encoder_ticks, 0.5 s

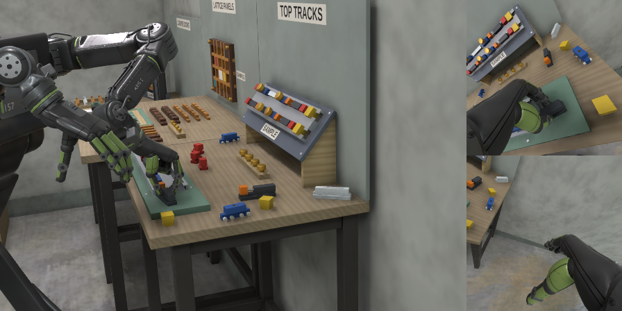R joints 59 65 -39 107 -107 79 -163, 501 -320 205, 0 1 -100, 96 29 0, 96, tips 15 -12 123, 21 106 124, 4 106 125, -13 107 122, -28 104 102. L joints 97 6 -117 102 68 -94 146, 447 42 46, 2 2 -100, -69 -73 -3, 13, tips 15 -33 124, 24 -60 126, 7 -60 125, -10 -43 56, -22 -42 51. Torso joints 433. Base. Camera 1094 -1170 516, -35 89 -28, 94 35 -6
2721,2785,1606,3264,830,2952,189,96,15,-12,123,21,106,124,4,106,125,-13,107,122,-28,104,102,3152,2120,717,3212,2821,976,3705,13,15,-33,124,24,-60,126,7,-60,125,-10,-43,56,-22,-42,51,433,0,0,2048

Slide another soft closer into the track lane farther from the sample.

2721,2784,1606,3264,830,2953,189,96,15,-12,123,21,106,124,4,106,125,-13,107,122,-28,104,102,3153,2133,716,3220,2822,974,3710,0,17,-53,116,22,-50,122,5,-51,120,-10,-44,56,-22,-42,51,433,0,0,2048
